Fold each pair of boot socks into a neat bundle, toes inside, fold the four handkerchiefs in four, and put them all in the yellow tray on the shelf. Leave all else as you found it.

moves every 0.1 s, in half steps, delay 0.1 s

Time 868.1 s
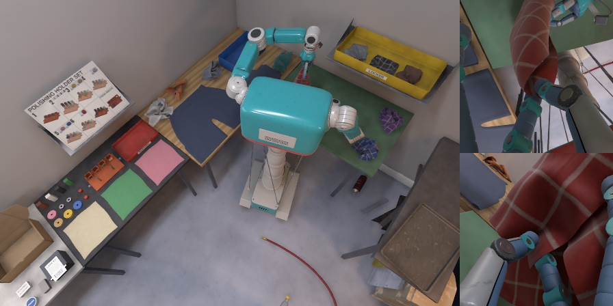C563 R602849533411495546545505589000t500493625i575500622m500505627r425500622e658830439 L591782528501600499598498480000t500507625i575500622m500499626r417500619e522743547

R495482516489520488500 L474498488499504498500
R496480515491520487500 L474498488499504498500
R496480515491520487500 L474498488499504498500
R496480515489520488500e544462516 L476496488499504498500
R496482515489520488500e554448531 L477498489499504498500
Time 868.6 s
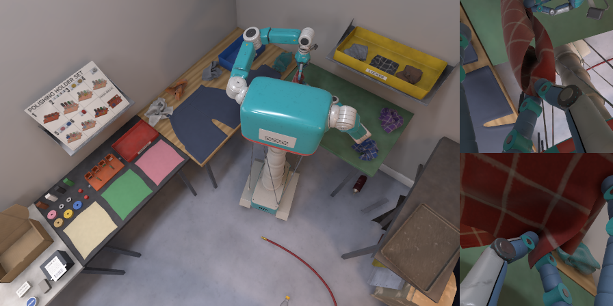C563 R601846538421511561562507578000t500493625i575500622m500505627r425500622e665826437 L584782526503600499597497477000t500507625i575500622m500499626r417500619e516744549

R496480515490520489500e562426552 L478498491499504498500
R495480516490520489500e567394580 L478500491499504498500
R498480514489520488500 L479500490498504496500
R503482514489522488500 L478500491498504496500
R505484515488522486500 L479500490499504498500
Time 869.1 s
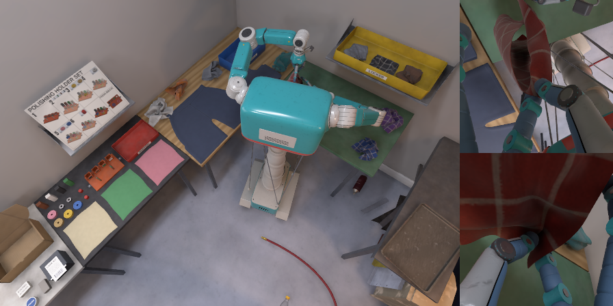C563 R600841543436525572576506565000t500493625i575500622m500505628r425500622e681802455 L578783523505600498596494473000t500507625i575500622m500499626r417500619e511745551

R503482514489518483500 L481502489499504498500
R501480515493512481500 L481504489499504498500
R501480515496504479500 L480504492499504498500
R499480516497498477500 L483504493499504498500
R499478516498494474500e479424547 L485504492499504498500
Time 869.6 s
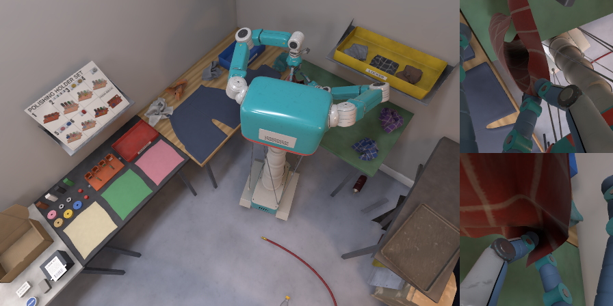C563 R601836547451539578584498554000t500493625i575500622m500505628r425500622e681779473 L573784522507600497595492470000t500507625i575500622m500499626r417500619e506747552

R501478515498492474500e471414548 L484504490499504498500
R504478516499492476500e464416545 L485504492499504498500
R503480514499492476500e460418540 L487504493501504497500
R504482512500488478500e460424531 L490504494501504497500e491516504
R504482512501486479500e463436525 L490504494499504498500e492518502
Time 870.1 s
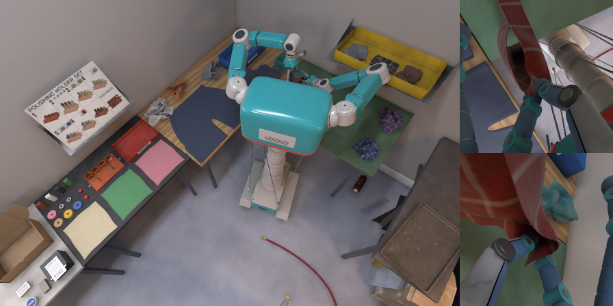C563 R601832552456550574578480560000t500493625i575500622m500505628r425500622e673757485 L569786520509600496594490467000t500507625i575500622m500499626r417500619e502748553

R502486508501486479500e464444518 L490506494497504499500e490510503
R503482510503484479500e467448514 L494500496e490502503
R502484508501484479500e466450513 L493504495499502498500
R502484508501484479500e462450513 L493504495501504497500
R502484508501484479500 L494504496
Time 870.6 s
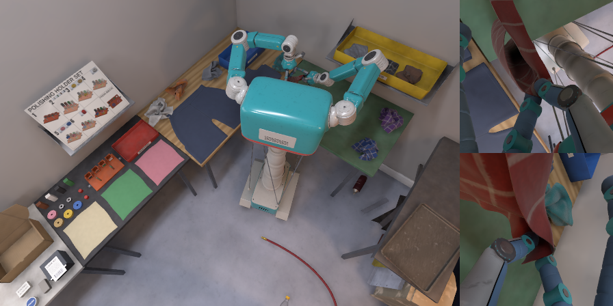C563 R602828555456558569563465569000t500494625i575500622m500505628r425500622e664742490 L567788519510599495593488464000t500507625i575500622m500498626r417500619e500751554

R502486508501484479500 L494504496500502500500
R504486509501486479500 L496504496499502498500
R504484507503486479500e462464508 L496504496499504498500
R502482508503484479500e461462506 L494506496
R502484508501484479500 L494506496499502498500
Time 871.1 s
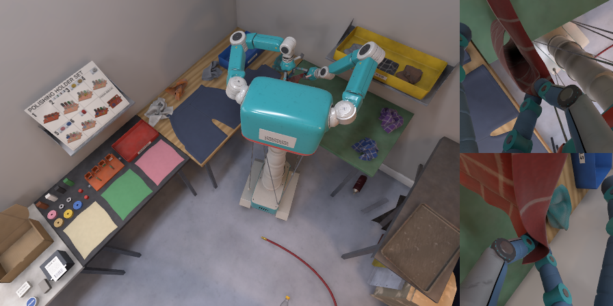C563 R603825557459565564545454577000t500494625i575500622m500505628r425500622e655731492 L566790518512599494591487462000t500507625i575500622m500498626r417500619e498753554

R504486509501484479500 L496506497499502498500
R504484509501484479500 L498506496499504498500
R504482507501486479500e464472500 L496506496
R502482508501486479500e464474500 L496506496
R504484507503484479500e473480500 L496506497501502497500
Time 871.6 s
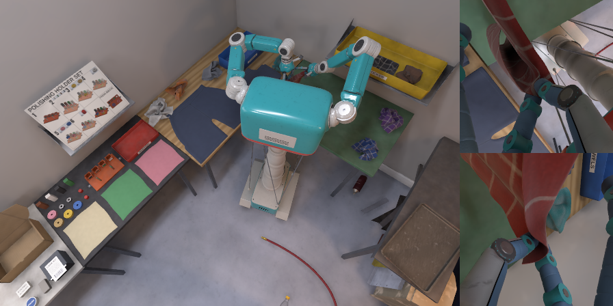C563 R604821560463572558523447581000t500494625i575500622m500505628r425500622e646724492 L565792518513599493590486459000t500507625i575500622m500498626r417500619e496755554

R504484507503484479500e478484500 L498506496501504497500
R504484507501484479500e475482499 L499506498
R504484507501484479500e475484499 L499506498499502498500
R504482507501484479500e477486498 L499508498499504498500
R504484507502486481500 L499508498
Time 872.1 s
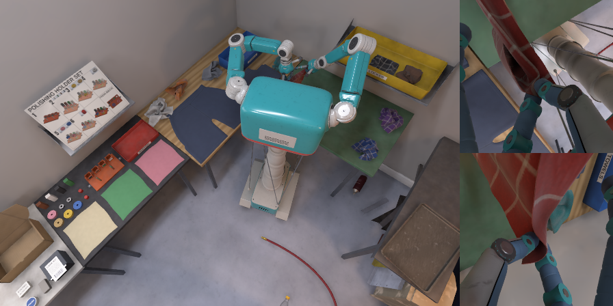C563 R605818562469578554500443582000t500494625i575500622m500505628r425500622e640719492 L565794518514599493589484458000t500507625i575500622m500498626r417500619e495757555

R504484507504486480500 L499508498500502500500
R504484507503484479500 L499508498499502498500
R504482507501484479500 L499508498499504498500
R503482505501484479500 L499506498
R504484504501484479500 L501506497499504498500
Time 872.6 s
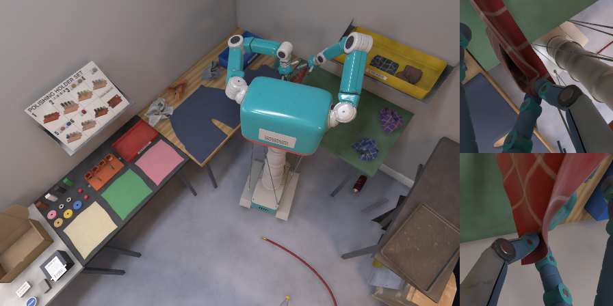C563 R606814564477583552478444580000t500494625i575500622m500505628r425500622e635715492 L565797518515599492588483455000t500507625i575500622m500498626r417500619e494759555

R503484505501484479500 L501508497
R501482506501484479500 L499508498499502498500
R503482505503484479500 L499508498
R504484504504486480500 L500508500501504497500
R503484505501486479500 L502508499
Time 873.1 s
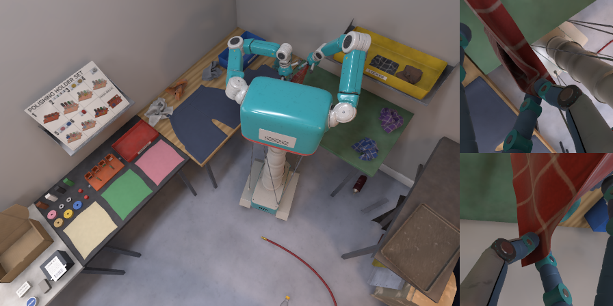C563 R607810566486586550456450574000t500494625i575500622m500505628r425500622e631713491 L565800518516598491587482454000t500507625i575500622m500498626r417500619e494761555

R503484505501484479500 L502508499
R503484505501484479500 L502510499500502500500
R504482504504484480500 L503510501499504498500
R502482504502486481500e493496499 L503508501
R502486504501488484500 L500506500499502498500
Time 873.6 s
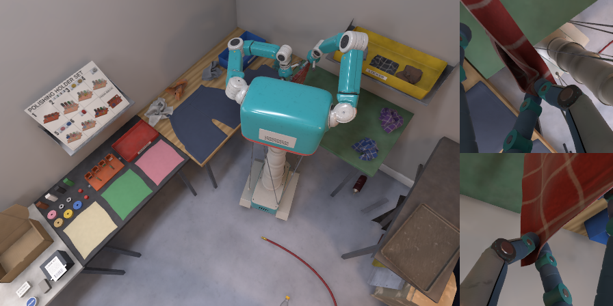C563 R609807568495587550437459566000t500494625i575500622m500505628r425500622e627711490 L566803519517598490585480451000t500507625i575500622m500499626r417500619e493764555

R502490504502490486500e503502501 L502504499
R501492502502492490500e503502501 L502502499500502500500
R500492500501496493500e504502500
Re503500501
L499498498
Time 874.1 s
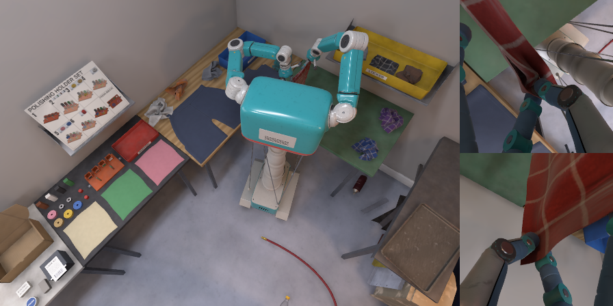C563 R609805569501586550427466560000t500494625i575500622m500505628r425500622e628711490 L567805519517598490584480450000t500507625i575500622m500499626r417500619e493765555

hold
hold
hold
hold
hold
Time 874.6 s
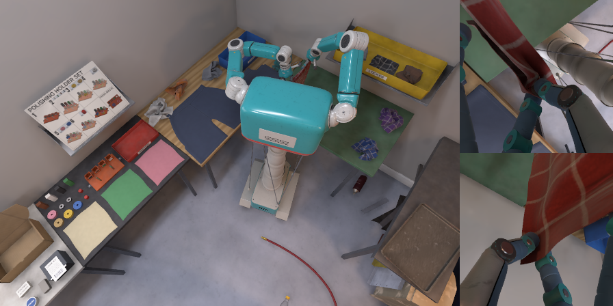C563 R609805569501586550427466560000t500494625i575500622m500505628r425500622e628711490 L567805519517598490584480450000t500507625i575500622m500499626r417500619e493765555

hold
hold
hold
hold
hold
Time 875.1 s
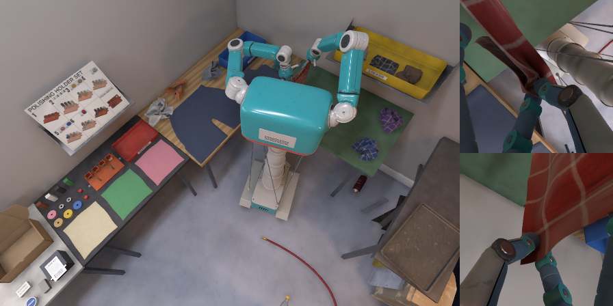C563 R609805569501586550427466560000t500494625i575500622m500505628r425500622e628711490 L567805519517598490584480450000t500507625i575500622m500499626r417500619e493765555

hold
hold
hold
hold
hold
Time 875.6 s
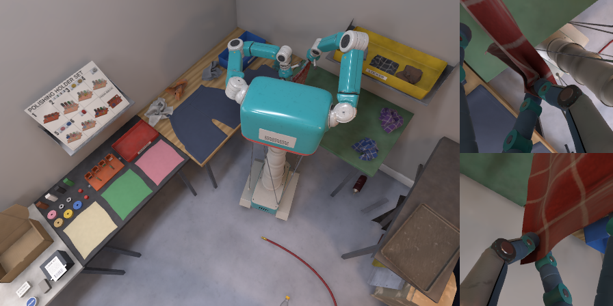C563 R609805569501586550427466560000t500494625i575500622m500505628r425500622e628711490 L567805519517598490584480450000t500507625i575500622m500499626r417500619e493765555

hold
hold
hold
hold
hold
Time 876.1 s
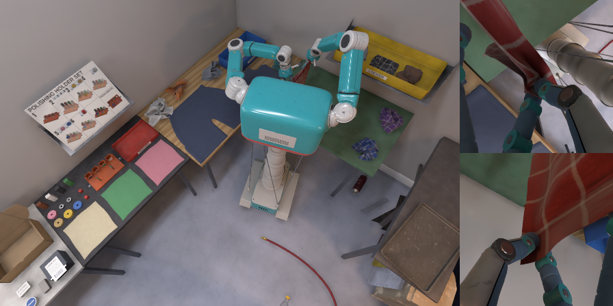C563 R609805569501586550427466560000t500494625i575500622m500505628r425500622e628711490 L567805519517598490584480450000t500507625i575500622m500499626r417500619e493765555

hold
hold
hold
hold
hold
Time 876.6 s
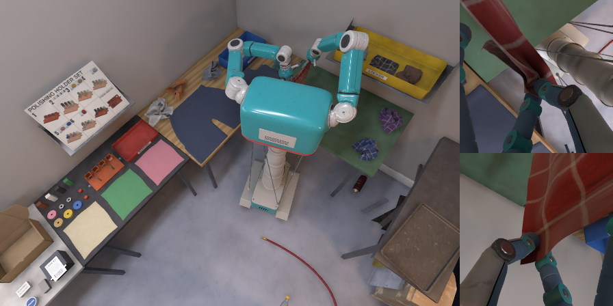C563 R609805569501586550427466560000t500494625i575500622m500505628r425500622e628711490 L567805519517598490584480450000t500507625i575500622m500499626r417500619e493765555

hold
hold
hold
hold
hold
